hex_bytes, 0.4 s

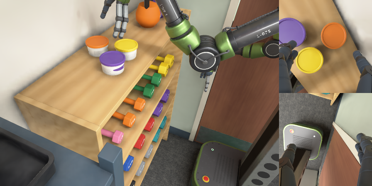R 465 868 1103, -2 100 0, 10 0 99, 126, tips 0 -75 146, 12 74 147, -12 74 147. L -96 301 709, -35 93 -7, -48 -12 87, 122, tips 0 70 145, 12 -69 147, -12 -69 147. Camera 1672, 2 66 75, 100 -2 0

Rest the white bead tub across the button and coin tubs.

8047FD8008008008000008008008008008008008008008009098FD9A67A780D8DB090800800800800800800800800800
